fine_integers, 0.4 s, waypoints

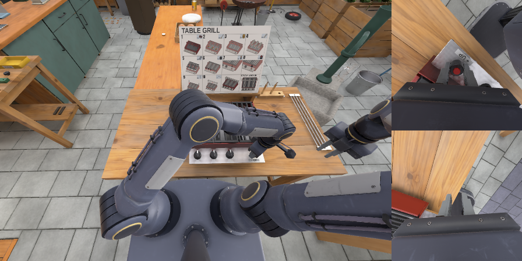R 242 -501 1012, 0 0 -100, -86 -50 0, 22. L 280 -276 911, 0 0 -100, -61 79 0, 29. Base. Camera 40 -4 1503, 53 -1 -85, -2 -100 0
24215,-50117,101210,-27192,15647,-35,2219,28010,-27608,91090,10114,-29719,-8,2896,0,0,0

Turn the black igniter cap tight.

24226,-50116,101194,-27211,15661,-102,2219,28120,-27489,91179,-4774,-31016,-42,2227,6,24,2
